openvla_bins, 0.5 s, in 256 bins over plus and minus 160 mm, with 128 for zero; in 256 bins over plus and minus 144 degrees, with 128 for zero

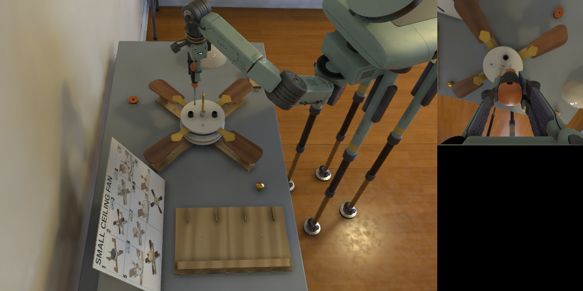R -80 -255 1405, -5 61 79, -32 -76 57, 31. Base. Camera 2042, 5 -61 -79

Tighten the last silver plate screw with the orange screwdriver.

141 117 143 130 99 90 54 128 128 128
